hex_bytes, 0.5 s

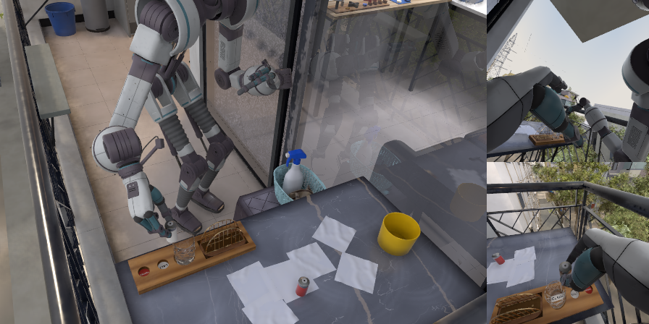R -166 852 708, 51 86 -3, -6 0 -100, 13, tips 21 34 153, 23 79 155, 9 56 78. L 52 765 1334, -80 16 -57, -28 75 60, 119, tips 21 14 152, 30 -130 154, 6 -130 154. Base. Camera 1767, 3 65 76, 100 -5 0

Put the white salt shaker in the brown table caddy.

4A581AB837F47F17F4FFF800800800800800800800800800800800800800800800000800800800800800800800800800800800800
